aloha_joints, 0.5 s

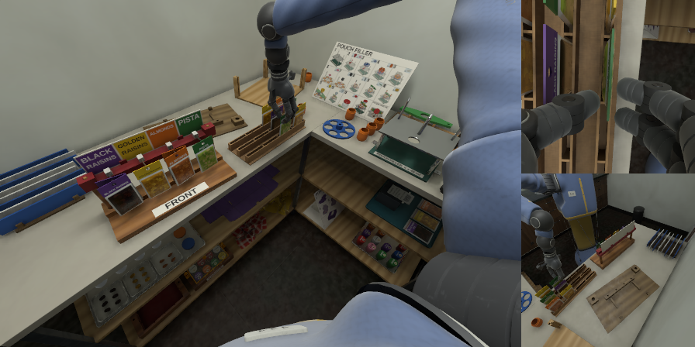R joints 120 35 -133 94 -70 12 -64, 852 -368 135, 8 -18 -98, -90 -44 1, 14, tips 0 -19 177, 15 17 178, -15 17 178. Torso joints 640. Base. Camera 133 -31 635, 64 -21 -74, -32 -95 0
[2.100, 0.616, -2.322, 1.638, -1.221, 0.215, -1.109, 0.09, 0.000, -0.019, 0.177, 0.015, 0.017, 0.178, -0.015, 0.017, 0.178, 0.640, 0.000, 0.000, 0.000]

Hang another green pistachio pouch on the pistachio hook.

[2.100, 0.616, -2.321, 1.639, -1.222, 0.215, -1.109, 0.00, 0.000, -0.011, 0.177, 0.015, 0.009, 0.179, -0.015, 0.008, 0.178, 0.640, 0.000, 0.000, 0.000]
